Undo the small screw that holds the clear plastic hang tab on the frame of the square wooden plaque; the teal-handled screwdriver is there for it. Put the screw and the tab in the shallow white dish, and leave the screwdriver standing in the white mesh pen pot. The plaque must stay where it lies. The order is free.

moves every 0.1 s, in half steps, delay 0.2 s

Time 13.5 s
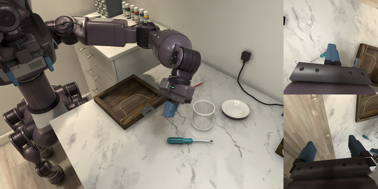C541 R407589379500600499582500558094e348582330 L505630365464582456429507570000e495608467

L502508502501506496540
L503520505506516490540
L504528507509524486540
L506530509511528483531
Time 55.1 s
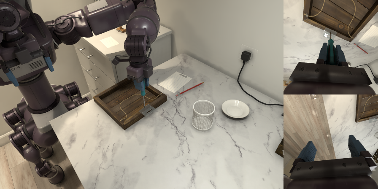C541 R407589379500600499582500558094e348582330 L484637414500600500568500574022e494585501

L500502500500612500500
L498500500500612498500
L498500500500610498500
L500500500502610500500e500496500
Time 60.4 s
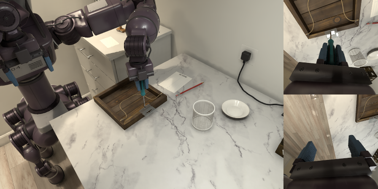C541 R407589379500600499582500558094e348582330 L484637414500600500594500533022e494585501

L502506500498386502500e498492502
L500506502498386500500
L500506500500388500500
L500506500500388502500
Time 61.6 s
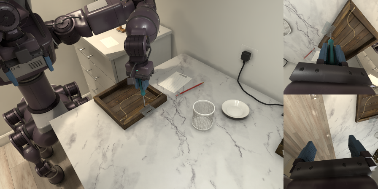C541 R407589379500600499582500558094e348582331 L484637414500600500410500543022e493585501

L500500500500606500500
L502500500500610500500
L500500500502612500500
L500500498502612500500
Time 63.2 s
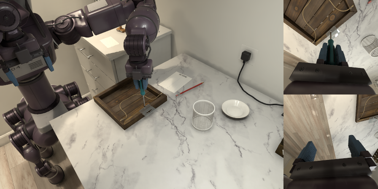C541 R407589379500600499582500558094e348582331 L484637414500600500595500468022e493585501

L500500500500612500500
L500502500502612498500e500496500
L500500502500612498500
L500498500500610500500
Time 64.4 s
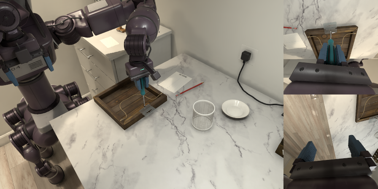C541 R407589379500600499582500558094e348582331 L484637414500600500405500470022e494586502

L500508500500504500500
hold
hold
hold
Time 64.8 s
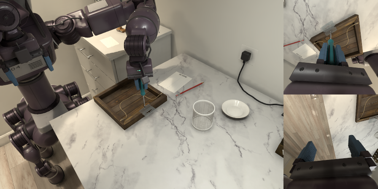C541 R407589379500600499582500558094e348582331 L484637415500600500400500499022e494586502

L500506500500452500500
L500506500500406500500
L500506500500388500500e500494498
L500506500500386500500
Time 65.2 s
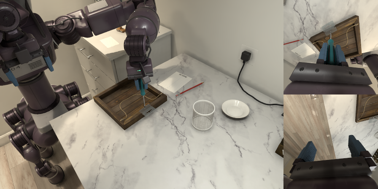C541 R407589379500600499582500558094e348582330 L484637415500600500401500486022e494587501

L500506500500386500500
L500506500498386502500
L500506500498386502500
L500506500500386500500
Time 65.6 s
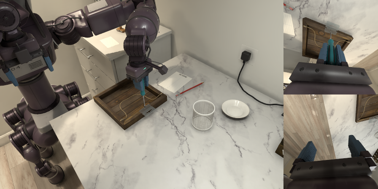C541 R407589379500600499582500558094e348582330 L484637414500600500443500418022e494586501

L500506498500386500500
L500506500500386502500e500494498
L500506500498386502500
L500506500500386502500
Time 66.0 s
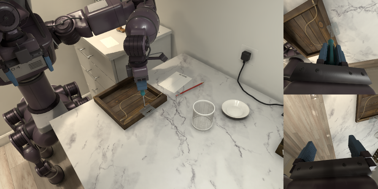C541 R407589379500600499582500558094e348582330 L484637414501600500523500403022e494586501

L500506500500386502500
L500506500500386502500
L500506500500386502500
L500506500500386502500
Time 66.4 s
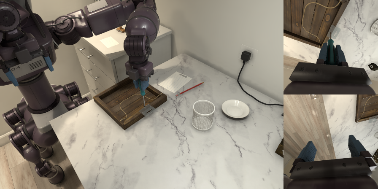C541 R407589379500600499582500558094e348582330 L484637414500600500588500452022e494586501

L500506500498386502500e498494502
L500506500498386500500
L500506500500386500500
L502506500500386502500
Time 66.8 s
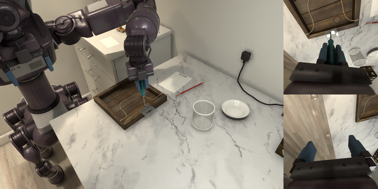C541 R407589379500600499582500558094e348582331 L484637414500600500595500533022e494585501

L502506500498386502500
L500506502498386500500
L500506500498386500500e499494504
L500506500500386502500
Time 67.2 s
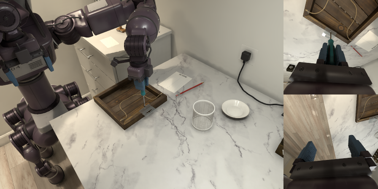C541 R407589379500600499582500558094e348582331 L484637414500600500539500592022e494586501

L500506500500386502500
L500506500498386500500
L500506502498386500500
L500506500498394500500
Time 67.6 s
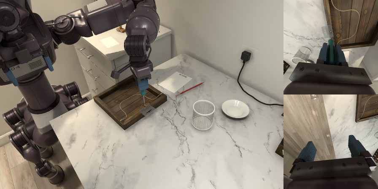C541 R407589379500600499582500558094e348582331 L484637414500600500457500590022e493585501

L500500500500434500500
L500496500500482500500
L500496500500540500500e498488502
L500496500500588500500
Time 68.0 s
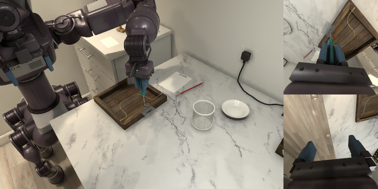C541 R407589379500600499582500558094e348582331 L484637414500600500409500543022e493585501

L500498500500608500500
L502502500500610500500
L502502500500612500500
L500500498502612500500
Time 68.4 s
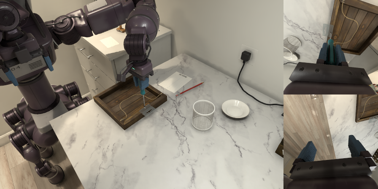C541 R407589379500600499582500558094e348582331 L484636414500600500443500582022e493584502

L500500498502610500500
L500500498500610500500
L500500500500612500500e500498498
L498500500500612498500
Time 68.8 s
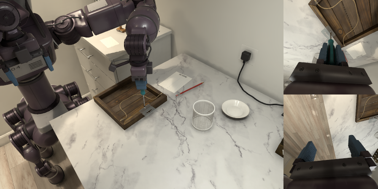C541 R407589379500600499582500558094e348582331 L484636414500600500522500598022e494585501

L498500500500612498500
L500502500502612500500
L500502500502612500500
L498500500500610500500e500498498
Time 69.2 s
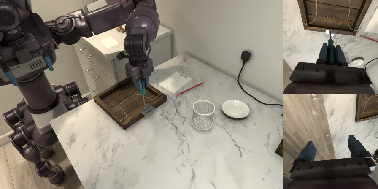C541 R407589379500600499582500558094e348582331 L484636414500600499587500549022e493585501

L498500500500610500500
L500500500500612500500
L500500500500612500500
L500500500500612498500e500498498
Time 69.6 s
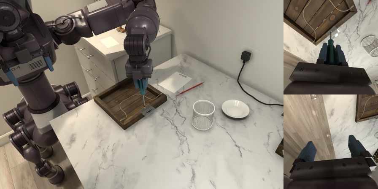C541 R407589379500600499582500558094e348582330 L484636414500600500595500468022e494585501

L500500500500612498500
L500500502502610500500
L500500502502610500500
L500500500500612500500
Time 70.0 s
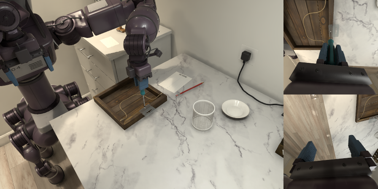C541 R407589379500600499582500558094e348582330 L484636414500600499540499408022e494586501

L500500500500612500500e499494504
L500500500500612500500
L500500500500612498500
L500502502500610500500
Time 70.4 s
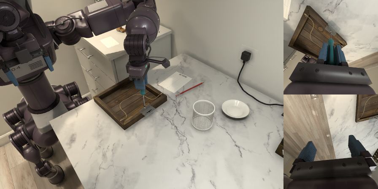C541 R407589379500600499582500558094e348582330 L484637414500600500459500409022e494586501

L502502500500610500500
L502500500500604500500
L500504500500566500500
L500508500500524500500
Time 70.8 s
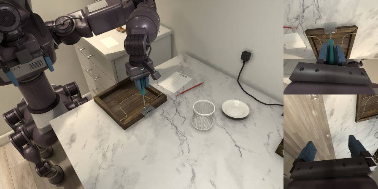C541 R407589379500600499582500558094e348582330 L484637414500600500405500469022e494586502

L500508500
hold
hold
hold
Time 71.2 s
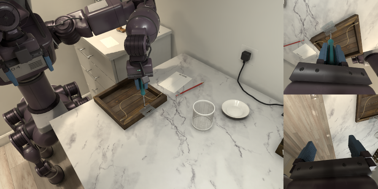C541 R407589379500600499582500558094e348582331 L484637415500600500400500499022e494587502

L500506500500452500500
L500506500500406500500e499494496
L500506500500388500500
L500506500500386500500
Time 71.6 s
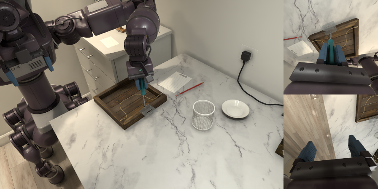C541 R407589379500600499582500558094e348582330 L484637415500600500403500476022e494587502

L500506500500386500500
L500506500500386500500
L500506500500386500500
L500506500500386500500e500496500
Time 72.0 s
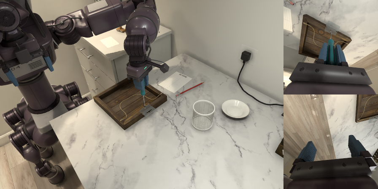C541 R407589379500600499582500558094e348582331 L484637414500600500452500412022e494586501

L500506500500386500500
L500506500500386500500
L500506500500386502500
L500506500498386502500
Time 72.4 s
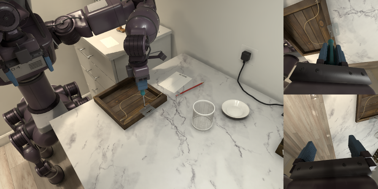C541 R407589379500600499582500558094e348582330 L484637414500600500523500403022e494586501

L500506500500386500500
L500506498500386500500e500494500
L502506500500386502500
L502506500498386502500
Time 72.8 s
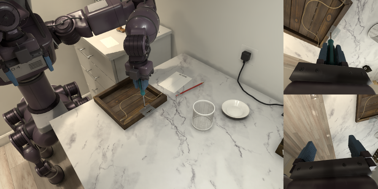C541 R407589379500600499582500558094e348582330 L484637414501600500592499461022e494586501

L500506500498386500500
L500506500500386500500
L500506500500386500500
L502506500498386502500
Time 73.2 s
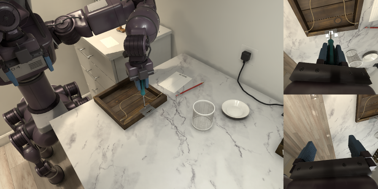C541 R407589379500600499582500558094e348582331 L484637414501600500590499543022e494585501

L502506502498386502500e498494502
L500506500498386500500
L500506500500386500500
L500506500500386500500
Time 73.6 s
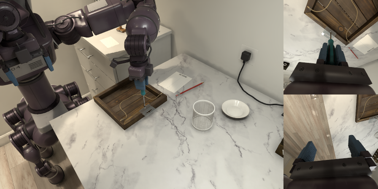C541 R407589379500600499582500558094e348582331 L484637414500600500529500596022e493585501

L500506502498386500500
L500506502498386500500
L500506500498386500500e498492502
L500506500500394502500
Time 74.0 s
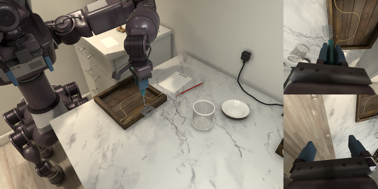C541 R407589379500600499582500558094e348582330 L484637414500600500449500586022e493585501

L500502500500432500500
L500496500500482500500
L500496500500540500500
L500496500500586500500
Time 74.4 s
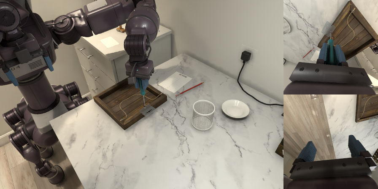C541 R407589379500600499582500558094e348582331 L484637414500600500409500542022e493584501

L500500500500606500500
L502502500502612500500
L502502498502612500500
L500500498500610500500e500494498
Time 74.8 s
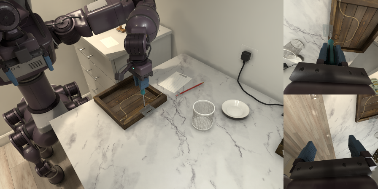C541 R407589379500600499582500558094e348581331 L484636414500600500451500587022e493585502

L498500500500610500500
L498500500500612500500
L500502500500612500500
L500500500500612500500
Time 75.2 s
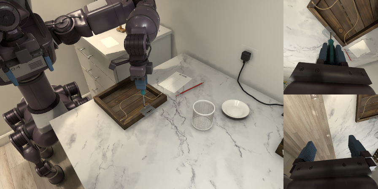C541 R407589379500600499582500558094e348582331 L484636414500600500532500595022e493584501

L500500500502612498500
L500500500502612498500
L500500498500610500500
L498500500500610500500e500498498
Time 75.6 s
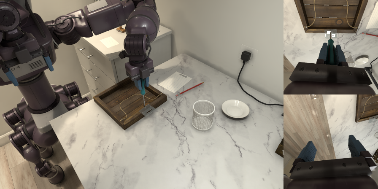C541 R407589379500600499582500558094e348582331 L484636414500600500587500549022e493585501

L498500500500612500500
L500500500500612500500
L500500500500612500500
L498502502502612498500e500498498
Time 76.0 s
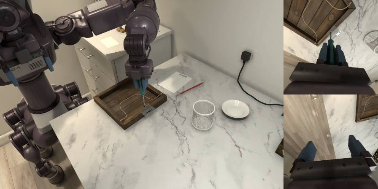C541 R407589379500600499582500558094e348582330 L484636414500600500591500458022e494585501

L500500500502612498500
L500500500500610500500
L500502502500610500500
L500500502500612500500
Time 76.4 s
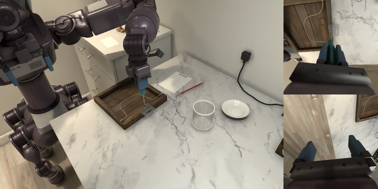C541 R407589379500600499582500558094e348582331 L484636414501600500530500405022e494586501

L500498500500612500500e500498498
L500500500500612500500
L502500500500612500500
L502500500500610498500
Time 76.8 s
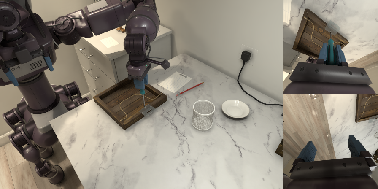C541 R407589379500600499582500558094e348582330 L484636415500600500449500414022e494586502

L500500500500610498500
L500502500502604500500e500496498
L500504500502566500500
L500506500500524500500
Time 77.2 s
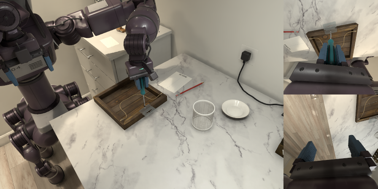C541 R407589379500600499582500558094e348582330 L484636415500600499402500479022e494587502

hold
L502506500
L500506500
hold
